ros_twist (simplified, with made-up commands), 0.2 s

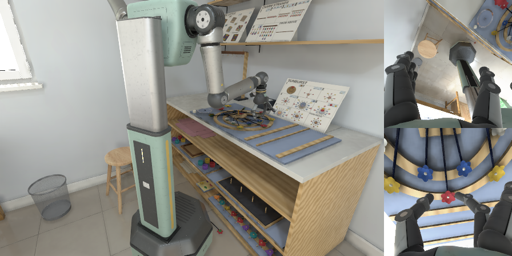R 460 -401 890, 9 -5 -99, 87 -48 10, 43, tips 0 -39 145, 23 103 129, 0 21 147, -23 101 131. L 410 330 1315, 0 0 -100, 0 -100 0, 126, tips 0 76 145, 23 -74 147, 0 -74 147, -23 -74 147. Base. Camera -782 -694 1308, 77 50 -38, 54 -84 -2

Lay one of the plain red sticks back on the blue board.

right_twist: {linear: {x: 0.006, y: 0.001, z: -0.004}, angular: {x: -0.01, y: -0.02, z: -0.04}}
right_gripper: {position: 0.029}
right_thumb: {thumb_x: 0.000, thumb_y: 0.034, thumb_z: 0.000}
right_index: {index_x: 0.000, index_y: 0.000, index_z: 0.000}
right_middle: {middle_x: 0.000, middle_y: 0.000, middle_z: 0.000}
right_ring: {ring_x: 0.000, ring_y: 0.000, ring_z: 0.000}
left_twist: {linear: {x: 0.000, y: 0.000, z: 0.000}, angular: {x: 0.00, y: 0.00, z: 0.00}}
left_gripper: {position: 0.126}
left_thumb: {thumb_x: 0.000, thumb_y: 0.000, thumb_z: 0.000}
left_index: {index_x: 0.000, index_y: 0.000, index_z: 0.000}
left_middle: {middle_x: 0.000, middle_y: 0.000, middle_z: 0.000}
left_ring: {ring_x: 0.000, ring_y: 0.000, ring_z: 0.000}
cmd_vel: {linear: {x: 0.000, y: 0.000}, angular: {z: 0.00}}
